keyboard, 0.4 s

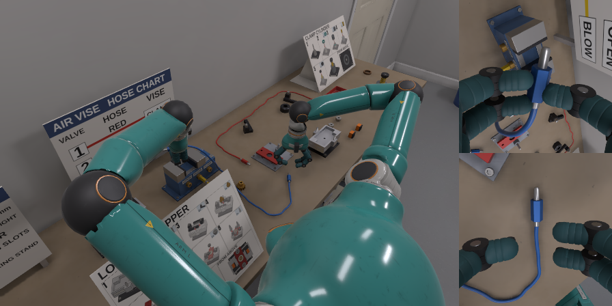R 222 802 815, 0 100 0, 100 0 -6, 26, tips 0 -22 130, 12 21 131, -12 21 130. L -165 604 682, -19 85 49, -37 -53 76, 6, tips 0 14 130, 12 -10 131, -12 -9 131. Base. Camera 884, 0 67 74, 100 1 0

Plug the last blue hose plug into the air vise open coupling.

R> f13 s2 e1 L> x6
